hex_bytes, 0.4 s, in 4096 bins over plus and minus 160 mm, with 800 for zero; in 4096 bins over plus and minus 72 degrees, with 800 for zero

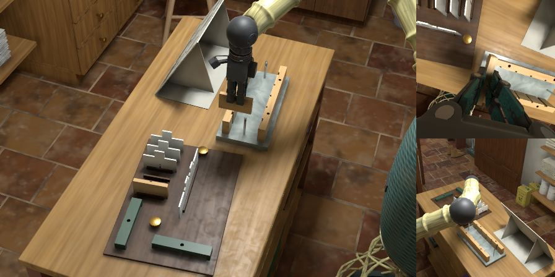R 107 1228 1371, -2 100 0, 28 1 96, 11. Camera 1415, 1 72 70, 100 -2 0

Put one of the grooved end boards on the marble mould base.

6D19BE9BE8007FF812FFF
